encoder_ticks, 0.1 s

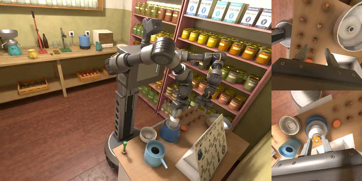R joints 124 -8 -129 105 -40 23 -152, 454 4 1061, 0 0 -100, 12 99 0, 33. L joints 102 41 -116 112 -70 2 75, 481 294 985, 0 0 -100, 100 9 0, 58. Torso joints 813. Base. Camera 817 -680 1685, -64 54 -55, 59 80 11
3462,1955,582,3238,1591,2310,320,33,3212,2511,727,3324,1252,2072,2901,58,813,0,0,2048

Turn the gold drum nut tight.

3465,1953,573,3239,1602,2312,246,33,3212,2510,727,3323,1252,2073,2901,58,813,0,0,2048
